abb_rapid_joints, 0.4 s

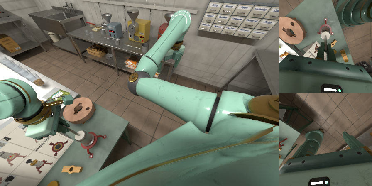R joints 70 -23 56 104 34 162 37, 430 -374 350, 0 0 -100, 0 -100 0, 110. L joints 99 49 -102 130 119 -98 15, 338 182 303, 0 0 -100, -99 10 0, 10. Torso joints 452. Base. Camera 100 -33 682, 55 -27 -79, -44 -90 0
T_ROB_R: MoveAbsJ [69.6,-23.5,55.8,104.2,33.9,162.4,37.1], vmax, fine, tool0;
T_ROB_R: g_MoveTo 110.0;
T_ROB_L: MoveAbsJ [99.1,49.1,-101.6,129.9,119.1,-98.4,14.7], vmax, fine, tool0;
T_ROB_L: g_MoveTo 9.5;
Set_torso [452.0];
Set_base [0.0,0.0,0.0];

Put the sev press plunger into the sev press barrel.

T_ROB_L: MoveAbsJ [91.9,48.6,-103.4,128.6,109.3,-95.1,13.7], vmax, fine, tool0;
T_ROB_L: g_MoveTo 6.7;
